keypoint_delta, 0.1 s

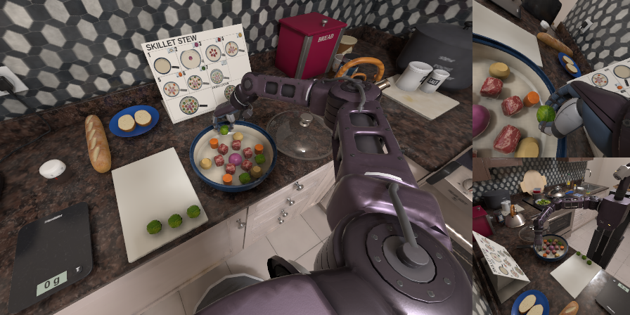R -44 473 505, 0 100 0, -98 0 18, 27, tips 13 20 104, 20 59 106, 5 59 105, -8 36 48, -18 35 44. Base. Camera 544, 0 79 62, 100 0 0

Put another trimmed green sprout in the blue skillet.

R500529500485500503515500498t501505499i500496499m500497499r500500499l500500499
